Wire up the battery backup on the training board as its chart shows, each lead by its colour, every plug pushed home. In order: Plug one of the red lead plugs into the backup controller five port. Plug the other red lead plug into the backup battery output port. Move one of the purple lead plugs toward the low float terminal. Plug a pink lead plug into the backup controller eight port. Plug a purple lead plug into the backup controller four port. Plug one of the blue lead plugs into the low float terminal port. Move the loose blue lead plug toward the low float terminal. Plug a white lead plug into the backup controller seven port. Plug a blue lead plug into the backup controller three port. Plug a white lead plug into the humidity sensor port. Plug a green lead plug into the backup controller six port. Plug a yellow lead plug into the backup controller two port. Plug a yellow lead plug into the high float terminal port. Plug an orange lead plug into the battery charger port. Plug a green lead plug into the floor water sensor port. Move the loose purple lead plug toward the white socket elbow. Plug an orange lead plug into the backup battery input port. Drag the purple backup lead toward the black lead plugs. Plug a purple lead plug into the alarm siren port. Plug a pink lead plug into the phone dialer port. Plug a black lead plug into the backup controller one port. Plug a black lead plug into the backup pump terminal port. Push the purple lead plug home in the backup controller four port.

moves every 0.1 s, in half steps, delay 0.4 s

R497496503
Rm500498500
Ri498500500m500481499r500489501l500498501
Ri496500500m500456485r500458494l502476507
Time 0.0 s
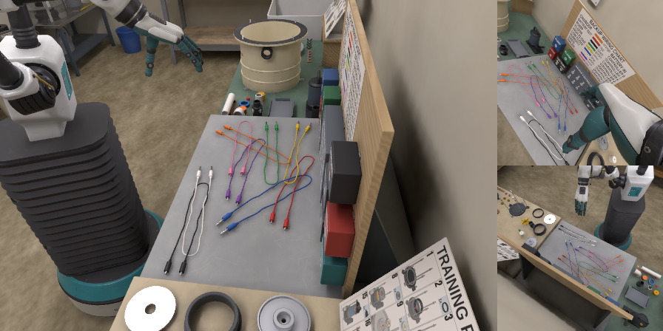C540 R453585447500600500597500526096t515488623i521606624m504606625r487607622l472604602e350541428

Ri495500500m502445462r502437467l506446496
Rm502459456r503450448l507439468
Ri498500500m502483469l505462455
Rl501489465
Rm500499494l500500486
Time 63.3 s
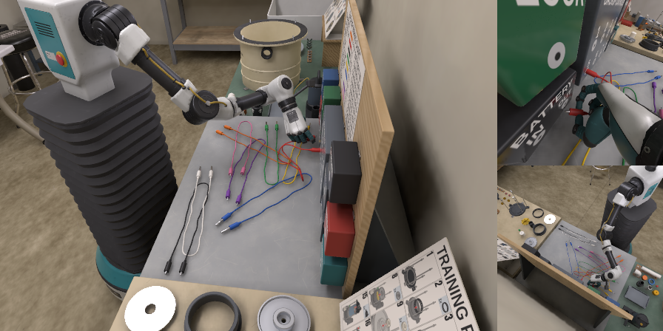C540 R549687505542591503502502400001t517534606i526556608m507546562r490544556l478542551e456639493

R499496492
R501496487
R501496487
R501496487
R502496491t505513492i495488492
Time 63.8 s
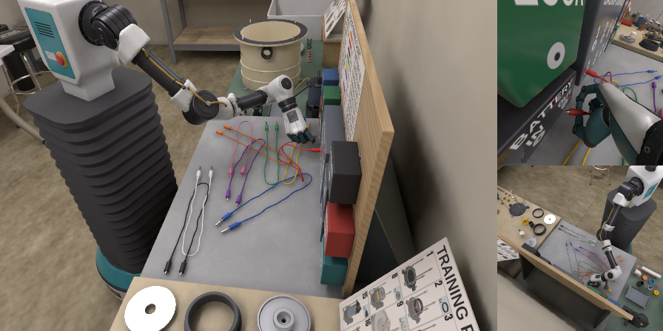C540 R549687505542591503502502400001t517534607i526556608m507546562r490544556l478542551e456639492

R504496495
R504496498
R504496498
R504496498
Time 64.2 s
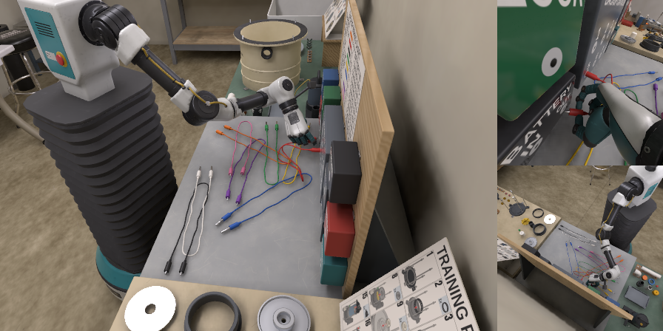C540 R549688502542591503502502400001t517534607i526556608m507546562r490544556l478542551e456638490

R506496500t504514492i497487492r500499500
R497496500t505517490i498484490
Rt506519488i499483489
Ri501484490
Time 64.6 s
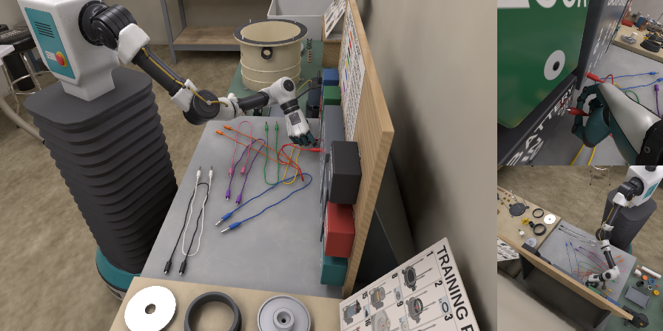C540 R550688502542591502502502400002t519534606i524556608m507546562r490544556l478542551e457638491

Rt504519489i502485491
hold
hold
Rt503519488i503484490
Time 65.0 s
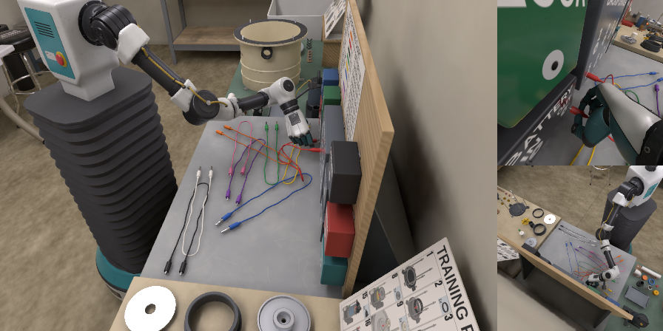C540 R550688502542591503502502400001t520534606i519556608m507546562r490543556l478542551e457638490

R499496502t503521486i503482488
R496496502t503524484i504480486
R493496502
Rt502523485i504481487
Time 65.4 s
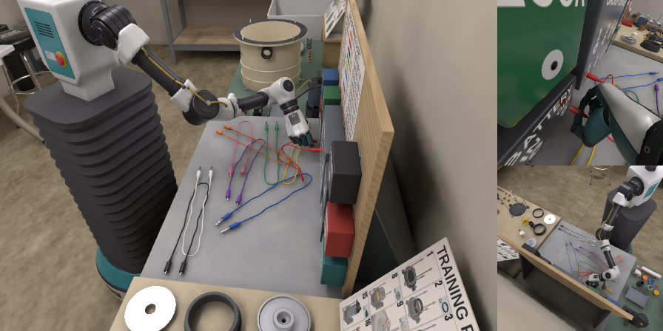C540 R550688502542591502502502400001t521535606i519557608m507546562r490543556l478542551e457638490

Rt501518489i503484490r499501499
Rt501514492i503488493m500500499r499501498l500500499
Rt500511494i501490495r500501499
Ri502490495
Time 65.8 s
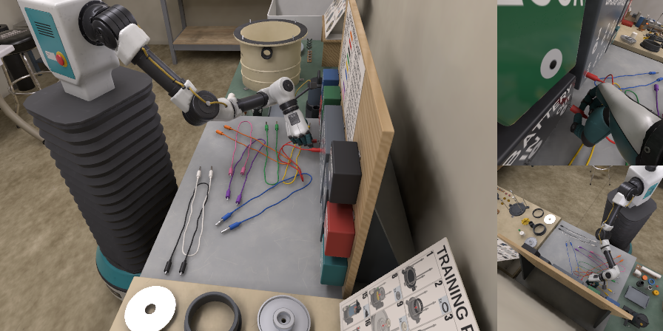C540 R550688502542591503502502400001t521535605i518557608m507546562r490543556l478542551e457638490

Rm500500501l500500501
hold
hold
hold
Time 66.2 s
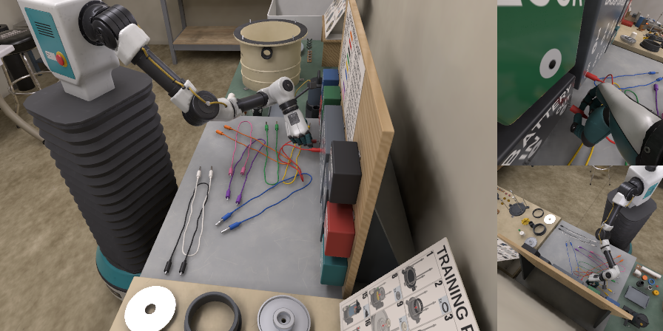C540 R550688502542591503502502400001t521535606i518557609m507546561r490544555l478542550e457638490

R496496502
hold
R496496505
R498496509
R499496513t499512494i502489494r500499501
R499494513
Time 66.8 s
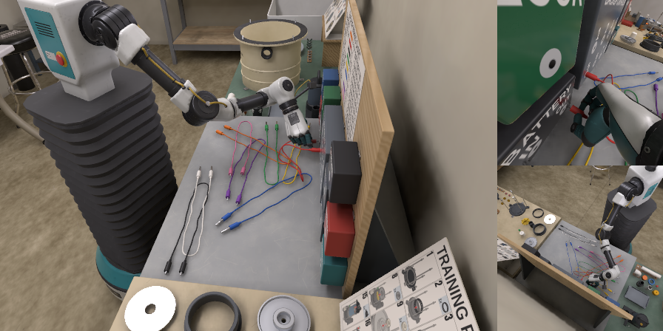C540 R549688502542591503502502400001t521535606i518557609m507546562r490544555l478542551e456638490

R501494511
R502496507
hold
R503496500
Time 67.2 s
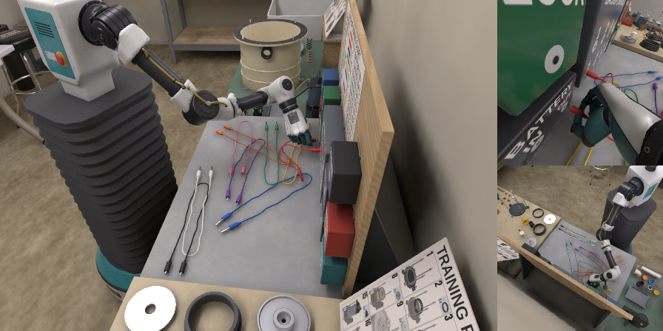C540 R549688504542591503502502400001t520535606i518557609m507546562r490543556l478542551e456638491

R504496498
R504496498
R503496500
Rt500513493i503488493
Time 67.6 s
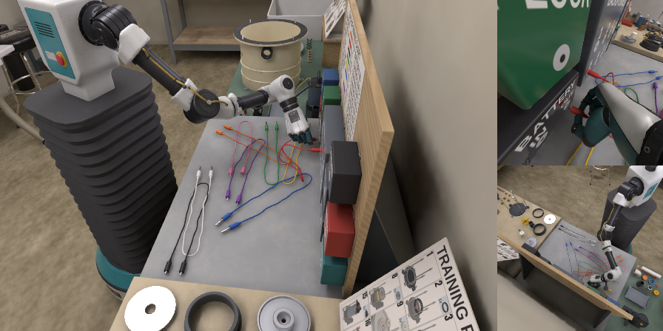C540 R550687505542591502502502400001t520535606i518557609m507546562r490543556l478542551e457639494

Rt500515491i503485491
R499496502500500500500t501517490i502482488
Rt501518488i499479484
Ri502480485
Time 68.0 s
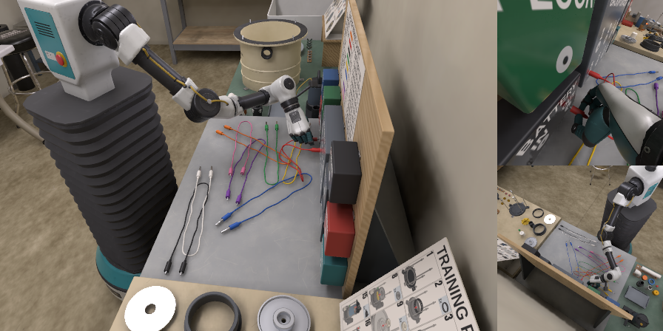C540 R551687505542591502502502400001t519535606i518557609m507546562r490543556l478542551e457638494

Ri504481487
hold
hold
Rt502518489
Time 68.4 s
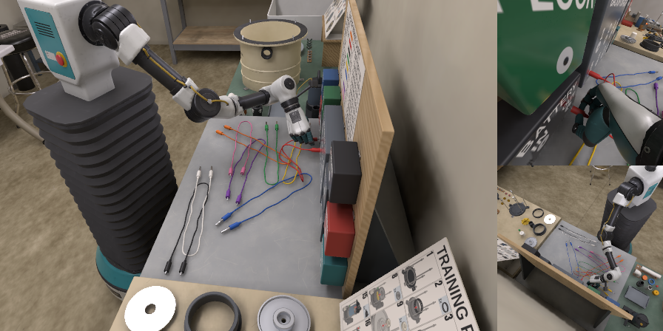C540 R551688505542591502502502400001t518536606i518558608m507546562r490543556l478542551e457638494

Rt501514492i503485491r499501499
R499496502t501510494i502488493
R499496502500500497500
R500496503t501513493i503486492
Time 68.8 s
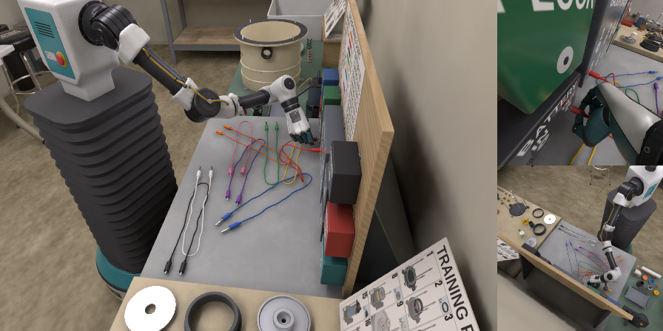C540 R551687505542591502502502400001t518536605i518558608m507546562r490543556l478542551e457638494

Rt501512494i503487493
R502496501t501514492i503485491r500499500
Rt502517490i504483488
Rt502519489i504481487
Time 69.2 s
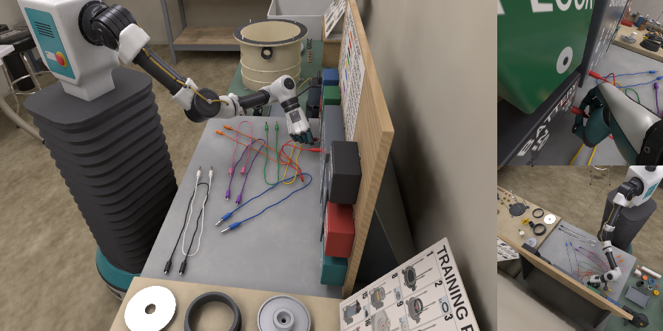C540 R551687505543590502502502400001t518535605i518558608m507546562r489544555l477542551e457638494

Rt503521487i505479485
Rt503523485i505477483
hold
R497494503
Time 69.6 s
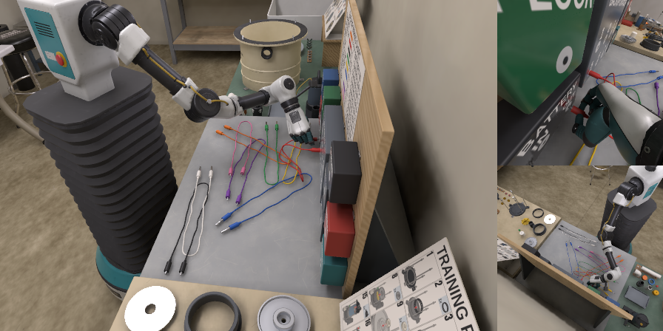C540 R551688505543590502502502400001t518535605i518558608m507546562r489543555l477542551e457638495

R495494503
R490496502
R489496504
Rt503521486i505478484
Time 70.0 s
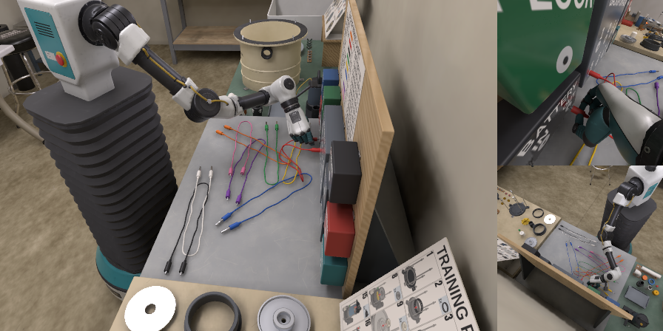C540 R551688505543590502502502400001t518536605i518558608m507546562r489543555l477542551e457638495

Rt502517490i504482488m500500499r500501499l501500499
R496496499t501513493i503485491
Rt501510494i503488493
hold
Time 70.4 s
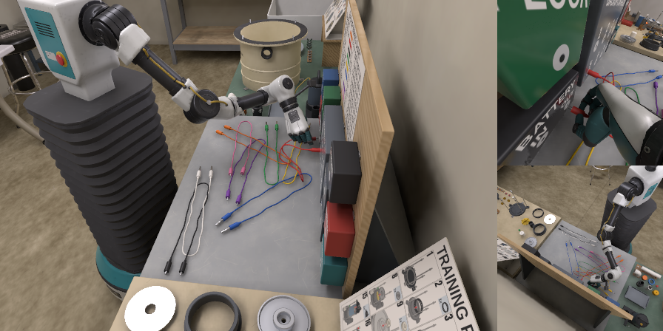C540 R550687506543590502502502400001t518536606i519558608m507546562r489543555l477542551e457639494

Rm500500501l500500501
hold
hold
Rt505512493r500500501
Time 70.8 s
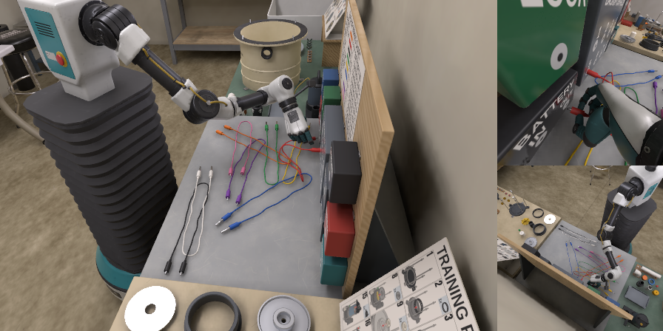C540 R550687505543590502502502400001t517535606i524557609m507546561r490544555l478542550e456639493

R496496499
hold
hold
Rt506512493i494489493
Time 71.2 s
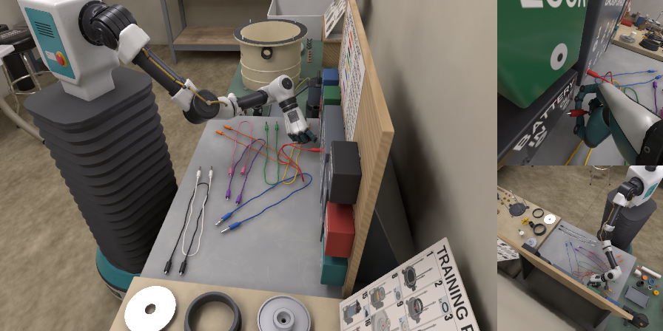C540 R550687505543590502502502400000t515535606i527555607m507546562r490544555l477542550e456639493

R500496497
R500498494
R501500490i500489494
R501502490
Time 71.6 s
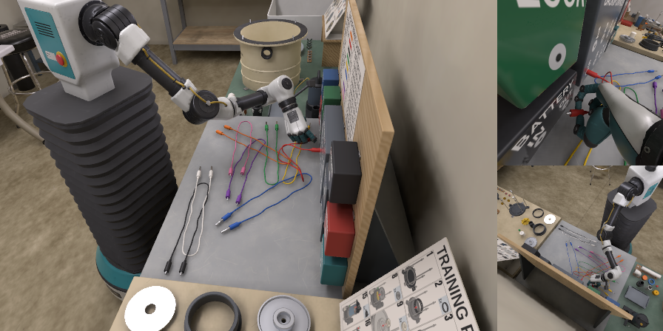C540 R549687505543590502502502400000t516535606i527555607m507546562r490544556l478542551e456639493

R502502489
R501502490
R499500489
R499500489
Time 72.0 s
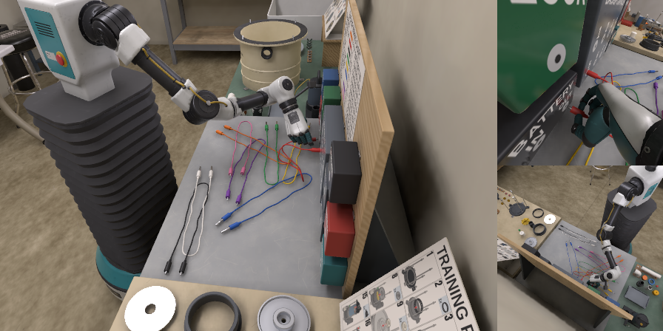C540 R550688504543590502502502400002t520535606i521557608m507546562r490544556l478542551e456639492

R504500490
R505498494t503513493i499487492
R507496498t503516491i499485490
R497496500t504518489i501483489
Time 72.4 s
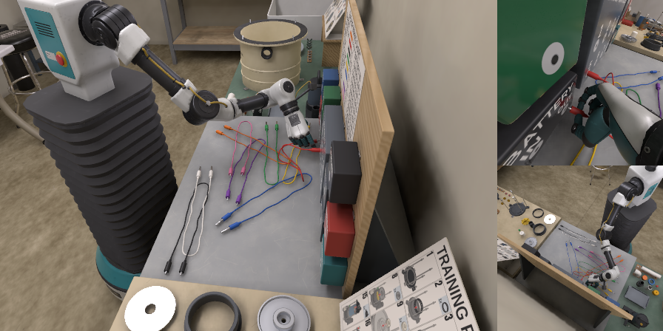C540 R550689502543590502502502400002t519535606i522557609m507546562r490544556l478542551e457638491

Rt505519488
hold
Ri503484490
hold
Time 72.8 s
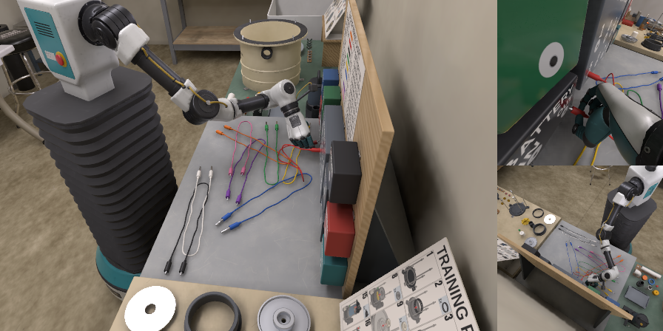C540 R551690501543590502502502400001t518535606i520557608m507546562r490544556l478542551e457638491

hold
R502494501t503520488i503483489
Rt503522486i504481487
Rt504524484i505479485
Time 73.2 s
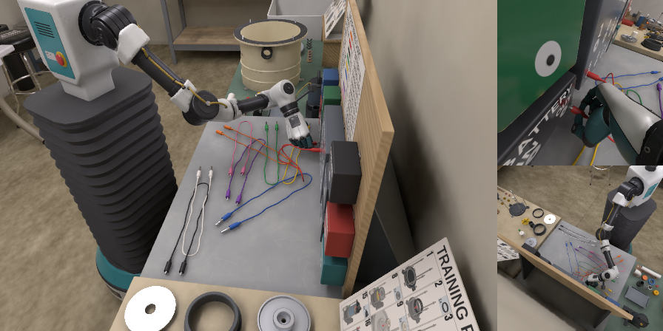C540 R550690501543590502502501400001t519535605i519557608m507546562r490544556l478542551e456638491

hold
R500496500
Rt504524484
hold
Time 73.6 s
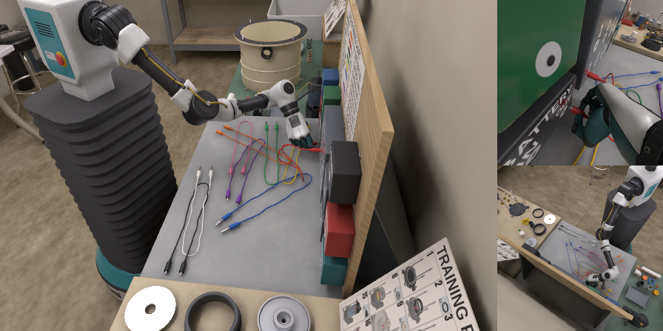C540 R550689501543590502502501400001t519535605i519557608m507546562r490544556l478542551e457638491

hold
R497494500
R494494500
R493494505
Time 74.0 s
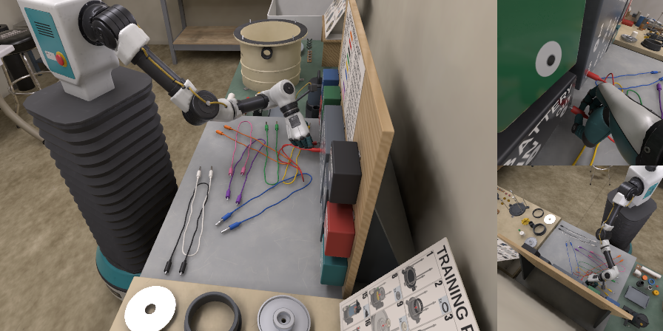C540 R550690501543590502502501400001t519535606i518557608m507546562r490544556l478542551e457638491

R495494509t502520487i504482488
R497492513t502516490i503485491m500500499r500500498l500500499
R499492513t501512493i502489494
R499492513t501511494i502490495r500500499
